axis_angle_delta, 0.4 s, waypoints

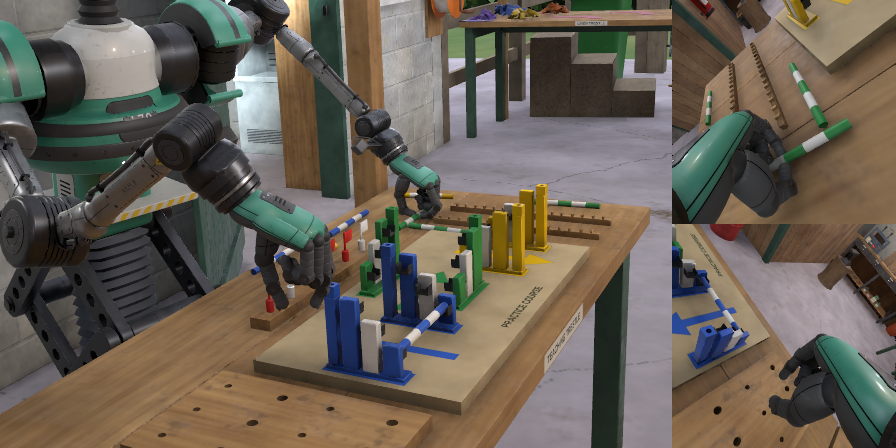R 640 -165 964, -1 0 -100, 77 64 -1, 12, tips 15 28 124, 15 66 125, 6 43 74, -10 40 66, -21 39 60. L 234 565 795, 0 -1 -100, -97 -25 0, 1, tips 18 -34 105, 19 -57 107, 7 -43 73, -10 -41 65, -21 -39 59. Base. Camera 1338 -812 1345, -67 68 -30, 73 68 -6

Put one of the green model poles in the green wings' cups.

right position: 0.0 0.0 0.0; gripper: 1.2; thumb: 0.0 0.0 0.0; index: 0.0 0.0 0.0; middle: 0.0 0.0 0.0; ring: 0.0 0.0 0.0; little: 0.0 0.0 0.0
left position: 0.0 0.0 0.2; gripper: 0.0; thumb: 0.1 -0.7 -0.2; index: 0.1 0.7 -0.2; middle: 0.0 0.0 -0.4; ring: 0.0 0.0 -0.5; little: 0.1 0.0 -0.4
base: 0.0 0.0 0.0
